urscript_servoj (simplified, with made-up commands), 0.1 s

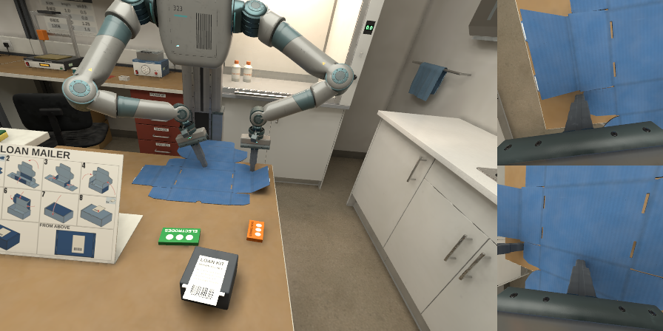R joints 49 19 -114 118 -152 61 116, 276 65 796, 1 38 -92, -1 -92 -38, 0. L joints 53 56 -117 128 -149 64 91, 280 289 792, 1 0 -100, -2 -100 0, 0. Torso joints 879. Base. Camera 1227 205 1388, -85 6 -52, 1 100 9
right: servoj([0.8580, 0.3236, -1.9877, 2.0517, -2.6606, 1.0604, 2.0322])
right: rq_move(255)
left: servoj([0.9174, 0.9803, -2.0501, 2.2327, -2.6000, 1.1257, 1.5927])
left: rq_move(255)
set_torso([0.879])
set_base([0.000, 0.000, 0.0000])

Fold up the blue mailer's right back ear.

right: servoj([0.8535, 0.3222, -1.9915, 2.0378, -2.6602, 1.0531, 2.0284])
left: servoj([0.9168, 0.9701, -2.0444, 2.2412, -2.5957, 1.1364, 1.5999])
left: rq_move(254)
set_torso([0.878])
set_base([0.000, 0.000, -0.0001])
